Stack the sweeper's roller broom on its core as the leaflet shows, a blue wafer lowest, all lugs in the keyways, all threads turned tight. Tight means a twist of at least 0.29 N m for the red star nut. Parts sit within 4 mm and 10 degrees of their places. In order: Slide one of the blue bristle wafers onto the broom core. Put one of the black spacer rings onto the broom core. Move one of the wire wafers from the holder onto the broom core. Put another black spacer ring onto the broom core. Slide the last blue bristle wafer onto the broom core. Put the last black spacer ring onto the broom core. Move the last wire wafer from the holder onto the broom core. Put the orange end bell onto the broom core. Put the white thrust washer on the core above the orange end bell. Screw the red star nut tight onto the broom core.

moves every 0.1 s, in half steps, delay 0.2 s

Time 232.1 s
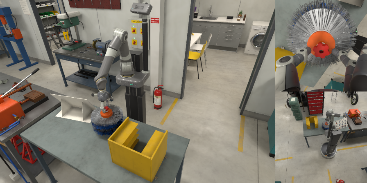C533 R415736550500600500514500599062t500457676i530623658m500543678r470624657e458594602

R501500498500492500500
R500500500500454500500
R500500500500412500500
R499500502500394500500
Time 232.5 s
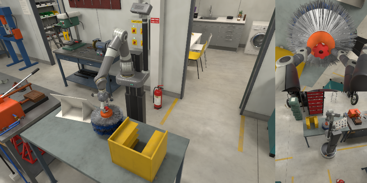C533 R416736550500600500498500600061t500457676i530623658m500541678r470624657e457594602

R500498500500390500500
R500498500500392500500
R500500500500392500500
R500500500501392498500
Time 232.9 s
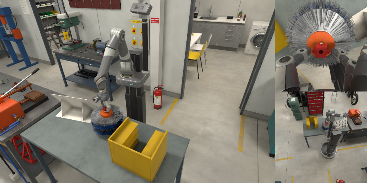C533 R416736550500600500424500565061t500457676i530623658m500541678r470624657e452593605

R500500500501392498500
R500500500500394500500
R499500502500396500500
R499500502500398500500
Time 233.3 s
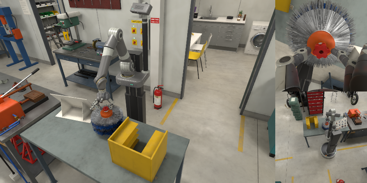C533 R416736550500600500401500486061t500457676i530623658m500541678r470624657e447593607

R500500500501398498500
R500500500501398498500
R500500500500398500500
R500498500500398500500
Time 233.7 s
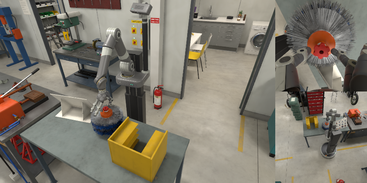C533 R416736550500600500442500419061t500457676i530623658m500541678r470624657e443593609

R499498502500398500500
R499500502500424500500
R500500500501468498500
hold
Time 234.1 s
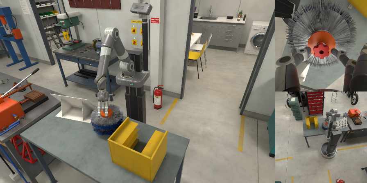C533 R415736550499600500513500401061t500457676i530623658m500541678r470624657e439593611

R500500500500502500500
hold
R500500500t500501500m500499500
Rt500509500m500491500
